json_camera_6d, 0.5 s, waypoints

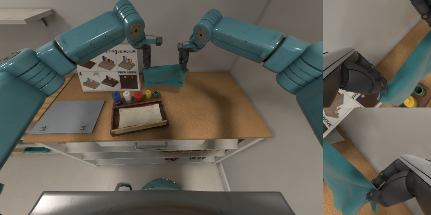R 109 -213 556, 0 61 79, -21 -77 60, 0, tips 16 37 125, 23 49 125, 3 45 125. L -68 -209 523, 0 61 79, -7 79 -61, 0, tips 16 -38 126, 22 -50 126, 3 -45 125. Base. Head 0 52. Camera 1358, 0 -62 -79
{"right": {"position": [0.109, -0.213, 0.556], "rotation": [-0.978, 0.166, -0.124, -0.208, -0.772, 0.601], "gripper": 0.000, "thumb": [0.016, 0.037, 0.125], "index": [0.023, 0.049, 0.125], "middle": [0.003, 0.045, 0.125]}, "left": {"position": [-0.068, -0.209, 0.523], "rotation": [0.997, 0.055, -0.047, -0.072, 0.789, -0.610], "gripper": 0.000, "thumb": [0.016, -0.038, 0.126], "index": [0.022, -0.050, 0.126], "middle": [0.003, -0.045, 0.125]}, "base": [0.000, 0.000, 0.000], "head": [0.002, 0.907]}

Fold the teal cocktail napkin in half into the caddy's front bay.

{"right": {"position": [0.110, -0.213, 0.557], "rotation": [-0.978, 0.166, -0.125, -0.207, -0.771, 0.602], "gripper": 0.001, "thumb": [0.018, 0.064, 0.113], "index": [0.019, 0.032, 0.117], "middle": [0.005, 0.037, 0.120]}, "left": {"position": [-0.068, -0.209, 0.524], "rotation": [0.997, 0.055, -0.047, -0.072, 0.789, -0.610], "gripper": 0.000, "thumb": [0.018, -0.070, 0.113], "index": [0.019, -0.030, 0.116], "middle": [0.005, -0.038, 0.120]}, "base": [-0.070, 0.056, 0.000], "head": [0.000, 0.907]}
